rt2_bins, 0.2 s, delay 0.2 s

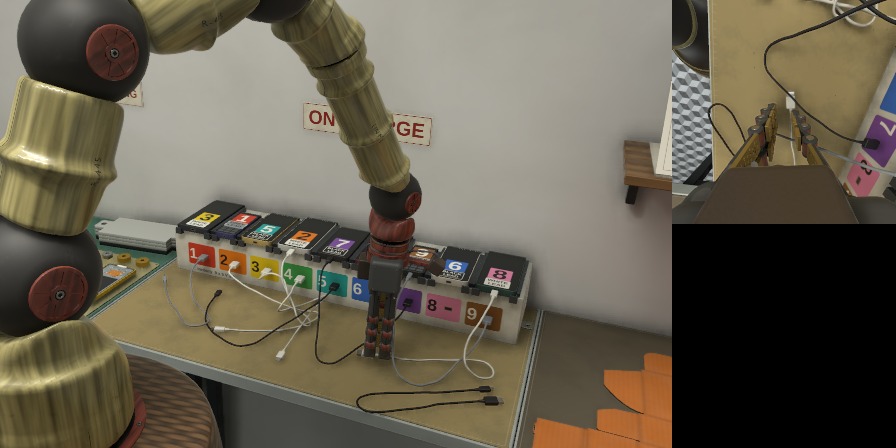R 505 -282 41, 1 4 -100, 100 7 1, 23. Base. Camera -448 -409 682, 89 20 -40, 23 -97 3

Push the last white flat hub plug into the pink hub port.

0 132 129 124 134 129 128 211 128 128 128
